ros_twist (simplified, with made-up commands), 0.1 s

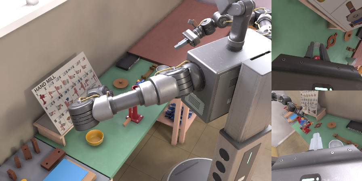R 493 -82 961, 13 90 -42, 98 -19 -10, 0. L 438 395 757, 45 -24 -86, 50 -73 46, 20. Base. Camera -634 892 1908, 64 -40 -65, -53 -85 0

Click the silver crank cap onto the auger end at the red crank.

right_twist: {linear: {x: -0.019, y: 0.169, z: -0.134}, angular: {x: 0.24, y: -0.08, z: 0.65}}
right_gripper: {position: 0.000}
left_twist: {linear: {x: 0.008, y: -0.068, z: 0.002}, angular: {x: -0.64, y: -0.19, z: 0.10}}
left_gripper: {position: 0.009}
cmd_vel: {linear: {x: 0.000, y: 0.000}, angular: {z: 0.00}}
